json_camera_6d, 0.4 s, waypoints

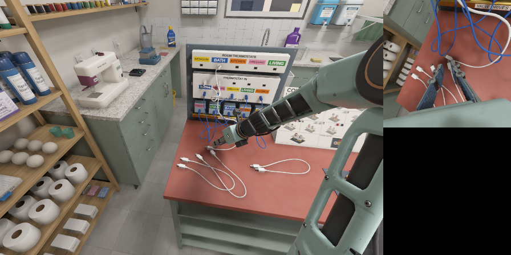R 126 71 748, -34 33 88, 88 -21 42, 23. Base. Camera 636, 0 -77 -64
{"arm": {"position": [0.126, 0.071, 0.748], "rotation": [-0.324, -0.919, 0.223, 0.885, -0.211, 0.416], "gripper": 0.023}, "base": [0.000, 0.000, 0.000]}

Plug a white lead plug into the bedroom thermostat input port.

{"arm": {"position": [0.115, 0.125, 0.807], "rotation": [-0.399, -0.885, 0.240, 0.883, -0.301, 0.360], "gripper": 0.023}, "base": [0.000, 0.000, 0.000]}
